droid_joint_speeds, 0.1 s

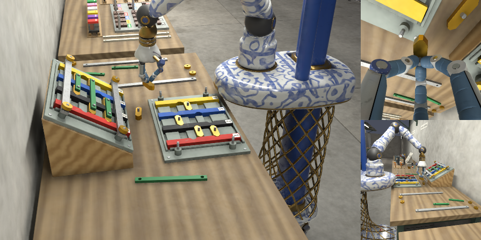R joints -52 40 -56 112 32 47 -14, 485 27 110, 2 -16 -99, 100 -8 3, 3, tips 0 -12 145, 7 4 144, -7 4 143. Torso joints 584. Base. Camera 627 1478 784, -15 -85 -51, -98 18 0

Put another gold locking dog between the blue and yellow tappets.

[-0.97, 0.07, -0.43, 0.44, 0.27, -0.02, 1.01, 1.00, 0.000, 0.000, 0.000, 0.000, 0.000, 0.000, 0.000, 0.000, 0.000, 0.005, 0.000, 0.000, 0.00]
